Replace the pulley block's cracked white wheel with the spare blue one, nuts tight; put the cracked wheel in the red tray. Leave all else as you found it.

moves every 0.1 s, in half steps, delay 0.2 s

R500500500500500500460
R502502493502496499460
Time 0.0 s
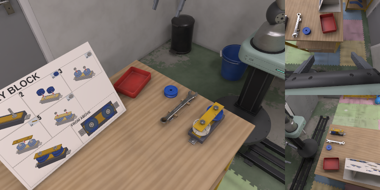C546 R518611481464585461421495562110e620524485

R507506481503490497460
R515512458507478494460
R523516435509468493460
R530520415510464493500
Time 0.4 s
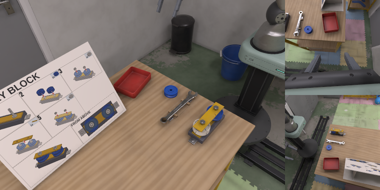C546 R519612478468586461418495557067e620525484

R538522400512462492500
R541522388515460494500
R541522388515462494500
R541524388513462496500
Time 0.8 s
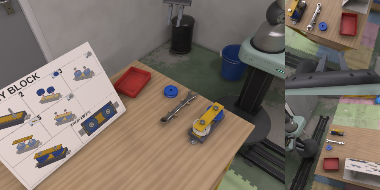C546 R526616457484591462405496531030e618525481

R539524387513462496500
R539524389514462498500
R539524389514462498500
R541522388515462500500e468514469
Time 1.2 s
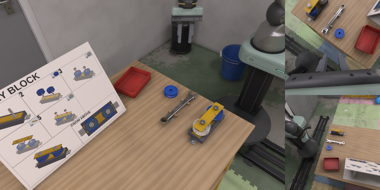C546 R535621432497595470400497501030e616525475

R539524389513462502500
R537524390513462502500
R537522390513462502500
R537522390514462504500
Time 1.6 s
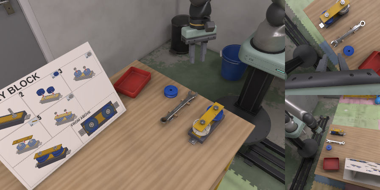C546 R544627408504598481404498472030e609528467

R537520390512462507500
R535520396512462507500
R529518413512464507500
R521516436509470508500
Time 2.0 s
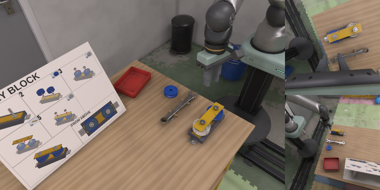C546 R552631383504600493417499445030e602534454

R513512459506478507500
R507506479503486503500
hold
R502500499
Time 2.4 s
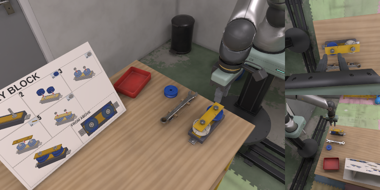C546 R557635371500600500430500429030e599540442

hold
hold
R498512507
R492532515500502500500
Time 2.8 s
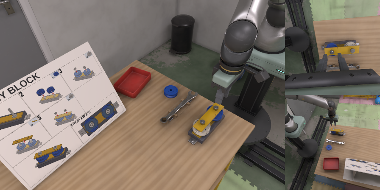C546 R557635370500600500431500428030e599540442

R491548513e479512500
R498556507
R501550502
R500534500
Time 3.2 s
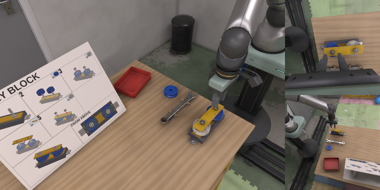C546 R556643372500600500430500428030e597541442

R500520500
R500510500500500500470
hold
hold
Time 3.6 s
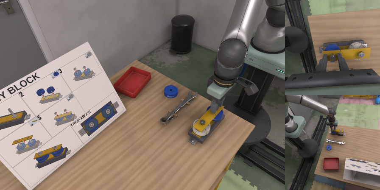C546 R556649373500600500430500429027e594544440

hold
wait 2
R500502500500454500500
R500502500500408500500
R500502500500390500500e471512523
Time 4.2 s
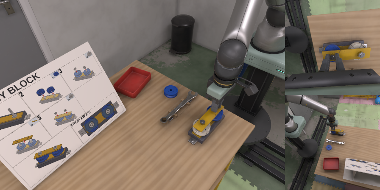C546 R556650372500600500433500426016e594544440

R500502500500388500500
R500502500500390500500
R500502500502392499500
R500502500502392499500e467518522
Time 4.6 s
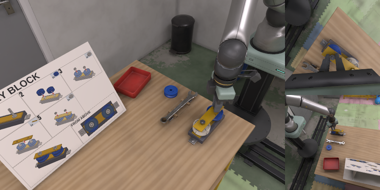C546 R556650372500600500508500400016e589546444

R500502500500392500500
R500502500500394500500
R500502500500394500500
R500502500500394500500e467526522
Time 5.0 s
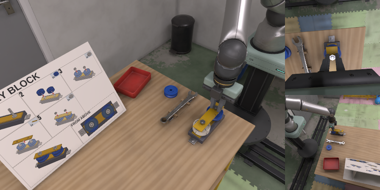C546 R556649372500600500579500438016e583549448

R500502500500392500500
R500502500500392500500
R500502500500394500500
R500502500500394500500e469530517
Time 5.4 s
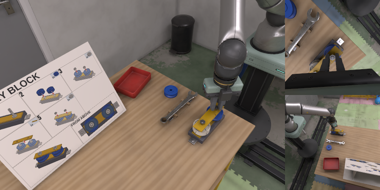C546 R556649372500600500599500516016e576554453

R500502500500394500500
R500502500500394500500
R500502500500394500500e473534514
R500502500500394500500
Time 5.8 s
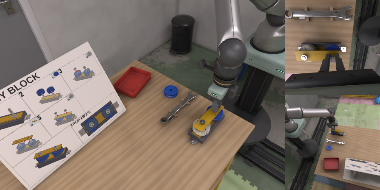C546 R556649372500600500556500583016e571560456

R500502500500392500500
R500502500500394500500e476536511
R500502500500402500500
R500502500500438500500
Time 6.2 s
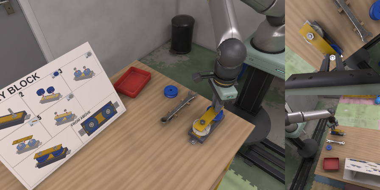C546 R556649372500600500477500597016e565567459

hold
R500502500500498500500
hold
R500502500500500500510
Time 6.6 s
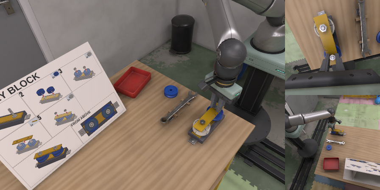C546 R556649372500600500443500582016e563571461

hold
hold
hold
R500500500500508500500
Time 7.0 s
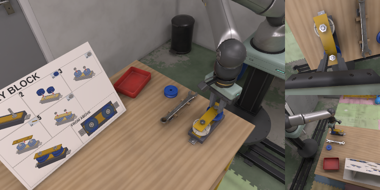C546 R556650372500600500443500582026e563571461

R500500500500548500500e505490496
R500500500500590500500
R500500500500610500500
R500498500500612500500e523468487
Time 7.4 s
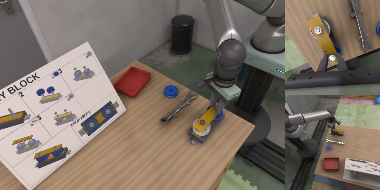C546 R556650372500600500466500594026e563570460

R500498500500612500500
R500500500500612500500
R502500499500612500500e525470485
R500500500500612500500
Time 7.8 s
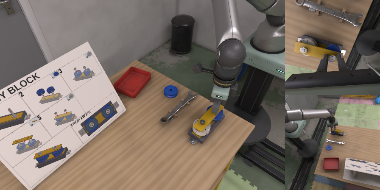C546 R555650373500600500549500587026e568563458

R500500500500612500500
R500498500500612500500e529476484
R500498500500614500500
R500500500500612500500
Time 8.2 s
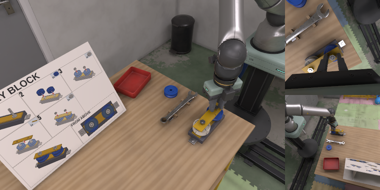C546 R556650372500600500598500519026e575556454

R500500500500612500500
R498500501500612500500e524482483
R500500500500612500500
R500500500500612500500
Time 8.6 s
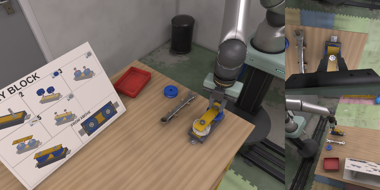C546 R555650373500600500578500437026e582550449

R502500499500612500500
R500500500500612500500e526486482
R501500502500612500500
R500500500500612500500
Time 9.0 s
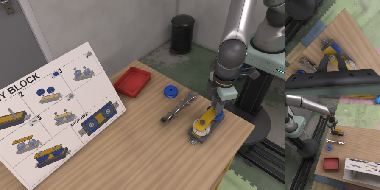C546 R556650372500600500503500400026e588547444

R500500500500612500500
R500500500500612500500e524492483
R500498500500612500500
R500500500501604502500
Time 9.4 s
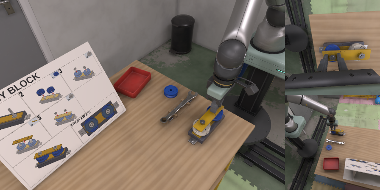C546 R556650373500600500425500433026e594544440

R500500500501568502500
R500500500500528500487
R498500501500508500500
hold
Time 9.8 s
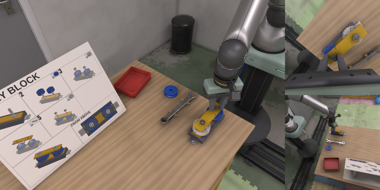C546 R556649373500600500400500491026e599543436

hold
R500500500500490500500
R500500500500450500500e485504513
R500500500500408500500
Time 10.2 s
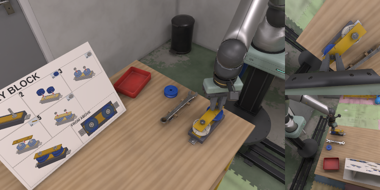C546 R556649373500600500400500491017e599543436

R500500500500392500500
R500500500500388500500
R500500500499386498500e467510524
R500500500499388498500
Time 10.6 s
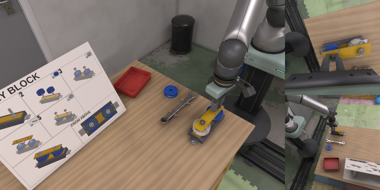C546 R556649373500600500429500430017e595544439

R500500500500388500500
R500500500500386500500e469514523
R500500500500388500500
R501500502500388500500
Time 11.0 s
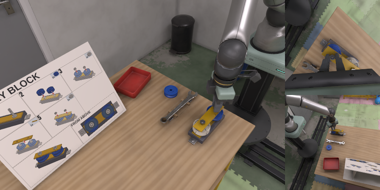C546 R555649372500600500508500400017e589546444

R501500502500388500500e469520523
R501500502502388499500
R501500502502386499500
R501500502500386500500e467524522
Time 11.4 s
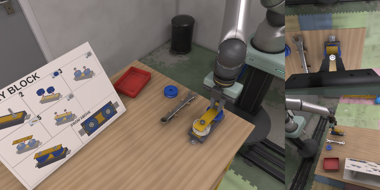C546 R556649372500600500581500442017e582550449

R501500502500388500500
R501500502502388499500
R501500502500386500500e470530519
R501500502500388500500
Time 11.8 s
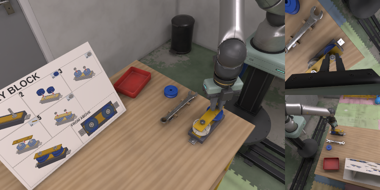C546 R556649372500600500597500525016e576555453

R499500502500388500500
R498500501500386500500e471536515
R498500501500386500500
R498500501500388500500
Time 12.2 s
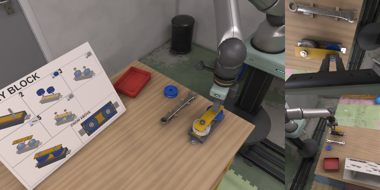C546 R556649372500600500543500590016e570561457

R498500501500388500500e476534511
R498500501500394500500
R498500501500436500500
R498500501500478500500
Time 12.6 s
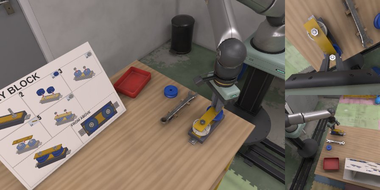C546 R556649373500600500459500591017e564569460

hold
hold
R498500501500502500510
hold
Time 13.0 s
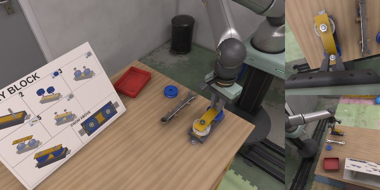C546 R556649373500600500442500582017e562571461

R500502500500510500500
R502502499500550500500e507488496
R502500499500590500500
R502498499500608500500e520470488
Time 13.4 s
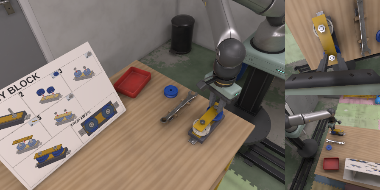C546 R555649373500600500450500586027e563571461

R501500498500612500500
R500500500500614500500
R500498500500612500500e525470487
R500500500500612500500
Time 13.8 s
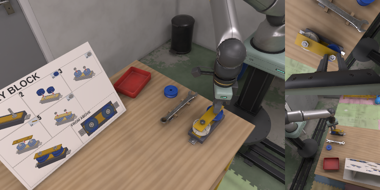C546 R556649372500600500529500596027e567565459

R500500500500612500500
R500498500500612500500e526472482
R500500500502612499500
R500500500500612500500
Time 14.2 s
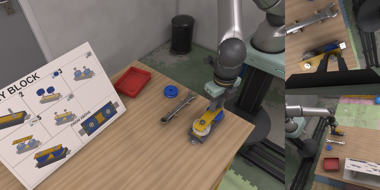C546 R556649373500600500592500540027e573557455

R500498500500612500500e530476481
R500500500500612500500
R500502500500612500500
R502498499500612500500e526482482
